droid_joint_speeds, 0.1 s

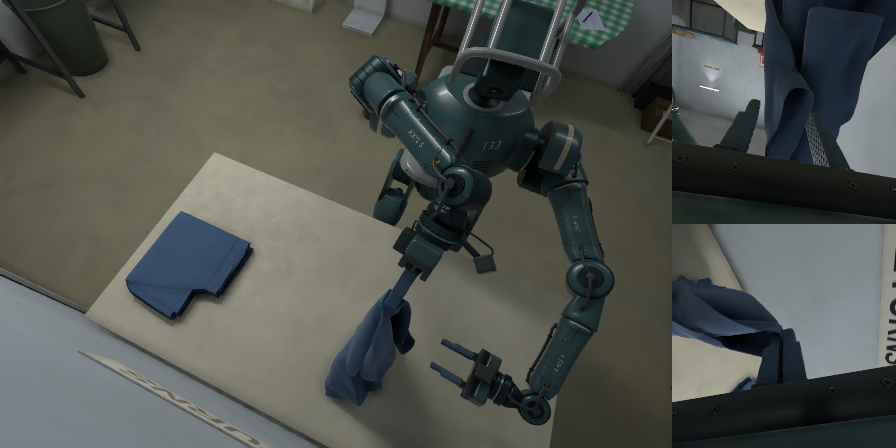R joints 139 0 -119 58 105 -74 -29, 611 -28 1328, 70 -13 -70, 70 -12 71, 2. L joints 86 29 -119 40 13 86 -112, 580 140 1015, -14 -97 -18, 99 -14 -1, 52. Torso joints 416. Base. Camera 822 -65 1915, -44 -16 -88, -41 91 4

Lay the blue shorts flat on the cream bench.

[0.00, 0.00, 0.00, 0.00, 0.00, 0.00, 0.00, 1.00, -0.06, -0.14, 0.04, -0.17, 0.01, 0.00, 0.03, 0.39, 0.000, 0.000, 0.000, 0.00]
